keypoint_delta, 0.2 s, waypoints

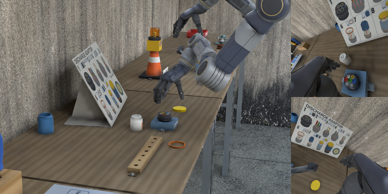R 182 304 1984, 0 100 0, -90 0 43, 96, tips 15 -12 123, 21 106 124, 4 106 125, -13 107 122, -28 104 102. L 99 518 1807, 0 100 0, 92 0 40, 96, tips 15 10 124, 21 -101 126, 4 -102 125, -13 -103 122, -28 -99 105. Base. Camera 1494, 0 27 96, 100 -1 0

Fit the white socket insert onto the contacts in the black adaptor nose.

R500500500500500500500500500 L494489485491500480511500517t500492501i500506500m500508500r500507500l500503501 B500500500
